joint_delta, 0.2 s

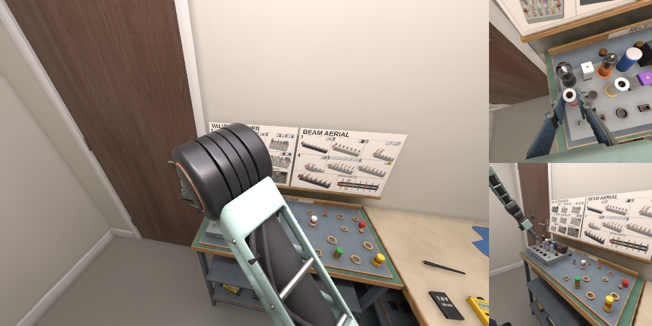R joints -59 37 -13 103 -44 26 89, 503 374 124, 55 0 -84, 0 -100 0, 26. Torso joints 378. Base. Camera 5 149 714, 82 15 -55, 18 -98 0

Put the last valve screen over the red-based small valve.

R503523500498502485505489 T499 B500500500
